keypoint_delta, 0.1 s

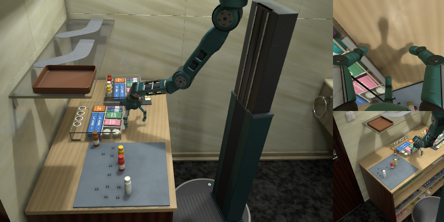R -156 976 1317, 0 100 0, 55 0 -84, 107, tips 0 -62 152, 54 31 153, -54 31 152. Base. Camera 1014, 2 57 82, 100 -4 0

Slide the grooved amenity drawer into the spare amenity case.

R481500499497499504502499496t500500501i500501500m500500500
